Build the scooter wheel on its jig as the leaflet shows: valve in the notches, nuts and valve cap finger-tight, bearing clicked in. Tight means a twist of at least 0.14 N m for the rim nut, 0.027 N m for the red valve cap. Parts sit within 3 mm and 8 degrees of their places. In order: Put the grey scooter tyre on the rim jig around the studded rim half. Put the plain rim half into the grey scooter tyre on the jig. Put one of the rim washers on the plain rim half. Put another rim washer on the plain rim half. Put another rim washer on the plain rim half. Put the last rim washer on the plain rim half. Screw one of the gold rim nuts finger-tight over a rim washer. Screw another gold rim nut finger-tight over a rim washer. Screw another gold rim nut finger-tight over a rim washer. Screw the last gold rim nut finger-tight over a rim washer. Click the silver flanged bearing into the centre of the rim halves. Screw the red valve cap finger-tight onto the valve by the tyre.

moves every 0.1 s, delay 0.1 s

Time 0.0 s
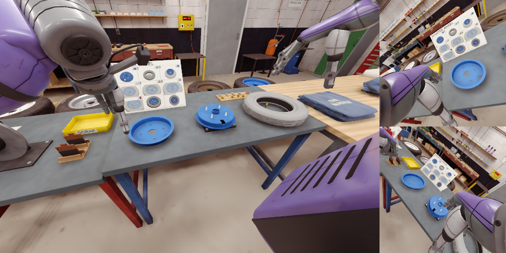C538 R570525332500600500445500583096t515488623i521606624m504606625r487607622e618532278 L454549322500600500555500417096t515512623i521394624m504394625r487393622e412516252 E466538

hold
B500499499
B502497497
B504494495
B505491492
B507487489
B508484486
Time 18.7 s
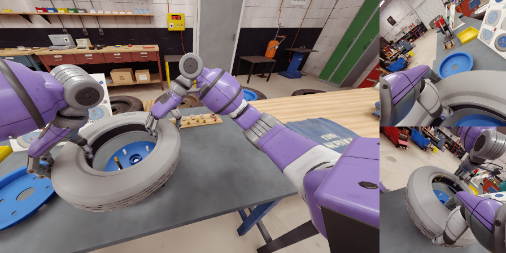C539 R482573335500600500412500452066t515507625i521587625m504589625r488590622e557562321 L420573305500600501588499547066t515491625i521408628m504410625r487410622e410517250 E466538

R509512501500502500500 L507513504e508496507
R508516502 L507517504500501500500e508497507
R504517501 L504517503e508497507
R501516500 L501516501e507495505
R500514499 L500513500500500500500e506495504
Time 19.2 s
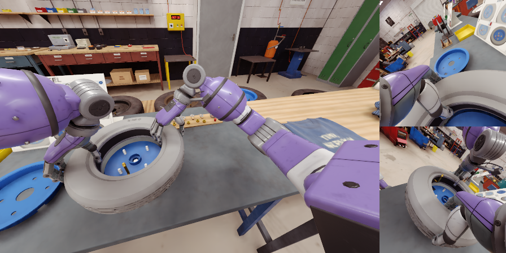C539 R485581336500600500411500454066t515507625i521587625m504588625r488590622e561565319 L422582307500600501589499546066t515490625i521408627m504410625r487410622e414515253 E466538

R500511499 L500511499e503500503
R501510499 L500510499e500504501
R501509500 L500509500e501506503
R501509499 L500510500e502506504
R500509500 L500509500
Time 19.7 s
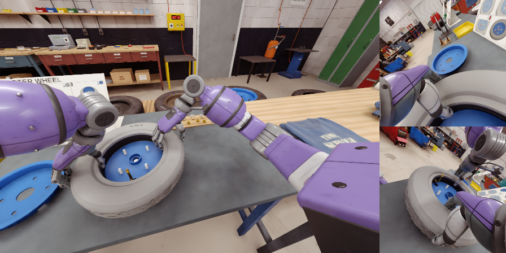C538 R485588335500600500411500454066t515507625i521587625m504588625r488590622e563568317 L422588307500600501589499546066t515490625i521408627m504410625r487410622e415516254 E466538

R500508500 L500508499
L501505499
R501500499
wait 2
R500502500t501522498i500487500m500493500r500497500 L500502499t500479498i500507501m500509500r500503500
Rt501500500i501500500m500499500r500500501 Lt499500500i500501500m500501500r500501500
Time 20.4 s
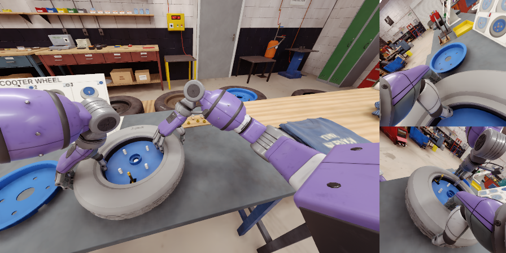C538 R485591336500600500411500454066t515507625i521587625m504588625r488590622e563570316 L422591307501600501589499546066t515490625i521408627m504410625r487410622e415518255 E466538

Rt500499500i500501500m500501500r500501500 Lt500501500i500499500m500499500r500499500
Rt500499500i500502500m500502500r500502500 Lt500501500i500498500m500498500r500498500
R500501500500500499500t500499500i500502500m500503500r500502500 L501502500t500501500i500498500m500498500r500497500
Rt500498500i500503500m500504500r500503500 Lt500502500i500498500m500497500r500497500
Rt500491499i500509500m500511500r500508500 Lt500510499i500494498m500492500r500492500
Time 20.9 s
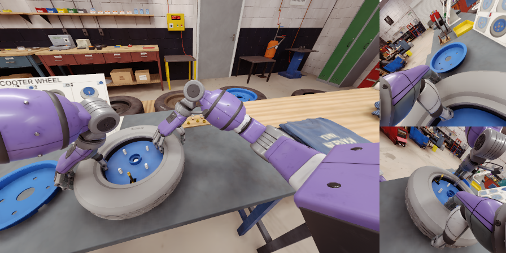C538 R484591336500600500411500454071t515504624i521590625m504589625r488593622e563570316 L422591307501600501589499546072t516493624i521405627m504408625r487408622e415518255 E466538

Rt500490499i500510500m500517500r500510500 Lt500517499i500491498m500492500r500492500
Rt500493500i500509500m500517500r500507500 Lt499517498i500491497m500496500r500495500
Ri500502500m500513500r500501500 Lt499512499m500501500r500499500
Rt500501501i500498500r500498500 Li500497499r500501500
Rm500502500r500497500 Lt500498501m500501500
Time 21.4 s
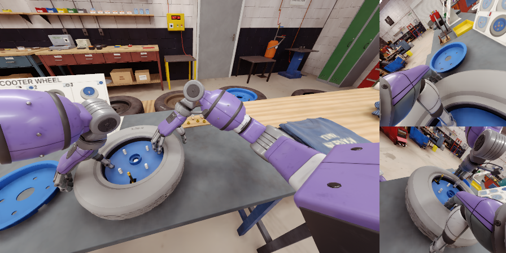C538 R484592336500600500411500454096t515494624i521600626m504609625r488601622e563570316 L422592307500600501589499546096t515512623i521394624m504401626r487400622e415519255 E466538

Rt500501500m500499500 Lt500493501
Rm500497500 Lt500493501
Rm500496500 Lt500494501
Rm500495501 Lt501495501i500502501
Rm500494501 Li500503501
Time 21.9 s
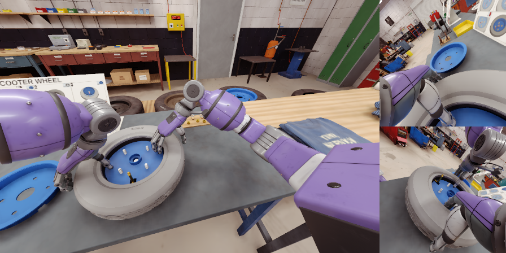C538 R484592336500600500411500454093t515495624i521599625m504608624r488599622e563570316 L422592307500600501589499546093t515506624i521394624m504402626r487401622e415518255 E466538

Rm500494501 Li500504502
Rm500494501 Li500504501
Rm500494501 Lt500497500
Li500503500
Rm500495501
hold
R501490500 L500489500
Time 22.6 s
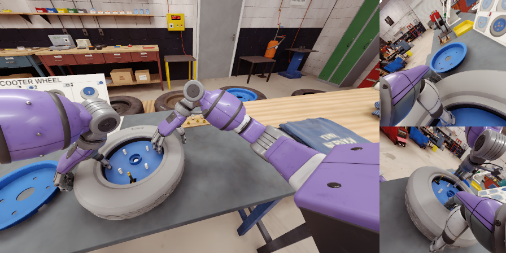C538 R484591336500600500411500454090t515495624i521599625m504603625r488599622e563570316 L422592307501600501589499546087t515504624i521402626m504402626r487401622e415518255 E466538

R501469500 L500468501t500499501
R500452500m500500499 L500452501t500501501
R499447500m500500499 L500448500t500502500e504469492
R500459500m500499499 L500460500e507471494
R500481500 L500481500
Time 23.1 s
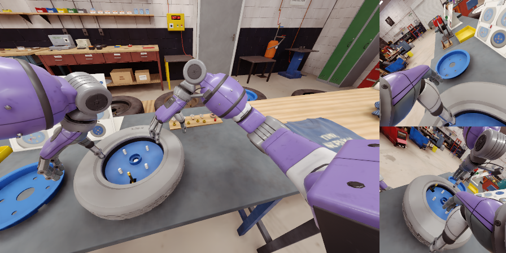C538 R484574336500600500411500454089t515495624i521599625m504600625r488599622e560563320 L422574307500600501589499546087t515504625i521402626m504402626r487401622e415509252 E466538

Rm500499500
L500500500
hold
hold
hold
R500500500 B503503500
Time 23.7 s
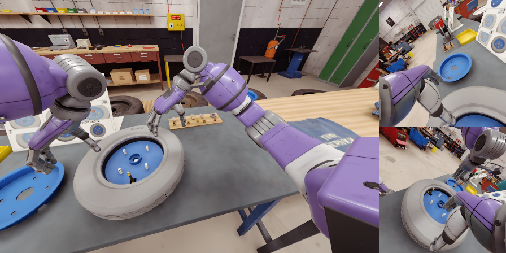C538 R484569336500600500411500454088t515495624i521599625m504598625r488599622e558560321 L422569307500600501589499546087t515504624i521402626m504402626r487401622e416505251 E466538

B508509500
B514516499
B520522499
B524526499
B528530498
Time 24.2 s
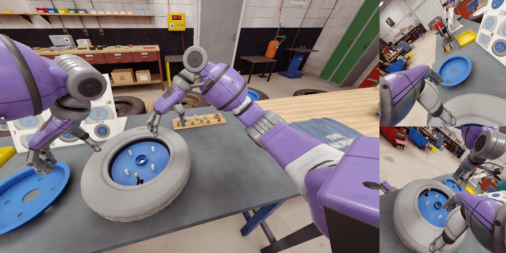C538 R484569336500600500411500454088t515495624i521599625m504598625r488599622e558560322 L422569307500600501589499546087t515504624i521402626m504402626r487401622e416505251 E466538

B530533498
B531534498
B531534498
B531533498
B529531498
